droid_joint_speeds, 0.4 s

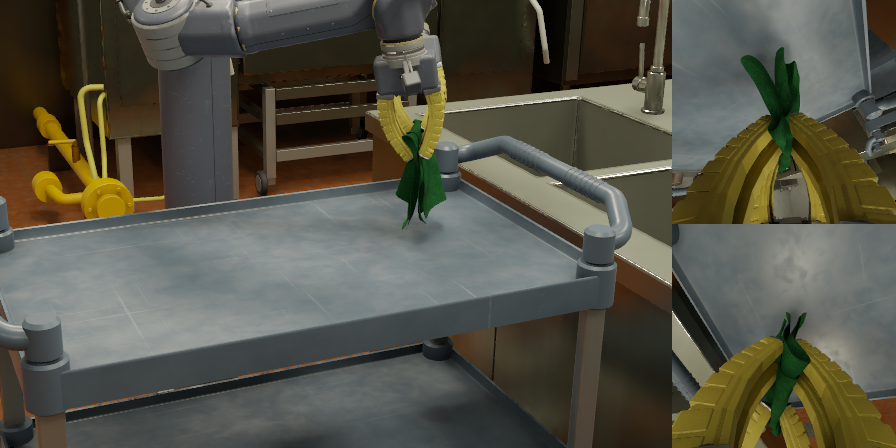R joints 69 32 -58 72 104 -113 -54, 743 -277 972, 14 9 -99, -83 -54 -16, 3. L joints 91 -3 -108 70 -118 53 -170, 706 -217 984, 40 -39 -83, 83 53 16, 4. Camera 1636 -1638 1466, -57 74 -35, 79 61 1

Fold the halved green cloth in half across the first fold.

[-0.09, 0.09, 0.06, 0.15, -0.07, 0.12, -0.03, 0.95, 0.01, -0.04, -0.06, 0.07, -0.16, 0.00, 0.18, 0.95]
